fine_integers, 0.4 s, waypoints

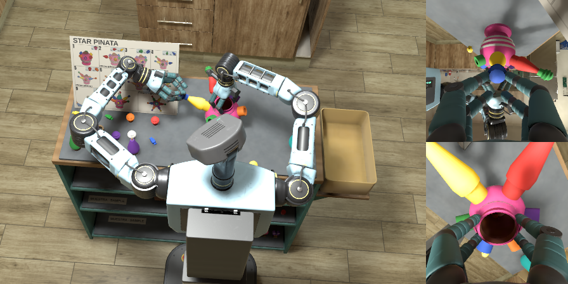R 488 3 1031, 1 0 -100, 76 -65 0, 53, tips 18 -33 130, 19 36 131, -19 37 131, -19 -33 130. L 504 166 1066, -10 -91 -41, 99 -10 0, 22, tips 19 19 131, 19 -19 131, -19 -15 131, -19 15 130. Base. Camera -635 45 2566, 53 -1 -85, 5 -100 4
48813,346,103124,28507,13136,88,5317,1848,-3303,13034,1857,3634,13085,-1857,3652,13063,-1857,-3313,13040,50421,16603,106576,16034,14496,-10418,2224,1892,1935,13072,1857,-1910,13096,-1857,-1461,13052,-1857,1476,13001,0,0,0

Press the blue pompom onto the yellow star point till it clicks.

48792,458,102652,28501,13208,34,3852,1760,-2291,12944,2057,1385,12715,-1657,1450,12647,-1657,-1510,12638,50519,16645,106513,16028,14472,-10478,2192,1890,1851,13145,1857,-2051,13127,-1857,-1584,13052,-1857,1643,13101,-2,-17,-3
